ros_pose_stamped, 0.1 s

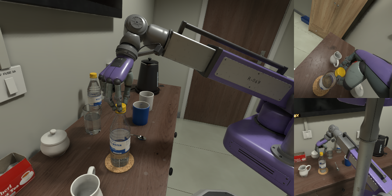R 260 578 1026, -7 -2 -100, -56 83 2, 25, tips 15 27 121, 24 66 123, 6 67 122, -8 31 77, -18 32 68. Camera -120 741 1240, 76 -50 -42, -52 -85 8
pose: {position: {x: 0.2603, y: 0.5783, z: 1.0260}, orientation: {x: 0.292, y: -0.956, z: -0.001, w: 0.035}}
gripper: {position: 0.0249}
thumb: {thumb_x: 0.0153, thumb_y: 0.0265, thumb_z: 0.1214}
index: {index_x: 0.0236, index_y: 0.0658, index_z: 0.1231}
middle: {middle_x: 0.0061, middle_y: 0.0670, middle_z: 0.1222}
ring: {ring_x: -0.0084, ring_y: 0.0308, ring_z: 0.0768}
little: {little_x: -0.0177, little_y: 0.0319, little_z: 0.0685}

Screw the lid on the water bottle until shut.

pose: {position: {x: 0.2597, y: 0.5779, z: 1.0212}, orientation: {x: 0.292, y: -0.956, z: -0.001, w: 0.035}}
gripper: {position: 0.0087}
thumb: {thumb_x: 0.0181, thumb_y: 0.0477, thumb_z: 0.1131}
index: {index_x: 0.0217, index_y: 0.0525, index_z: 0.1193}
middle: {middle_x: 0.0061, middle_y: 0.0584, middle_z: 0.1189}
ring: {ring_x: -0.0084, ring_y: 0.0298, ring_z: 0.0728}
little: {little_x: -0.0157, little_y: 0.0309, little_z: 0.0645}
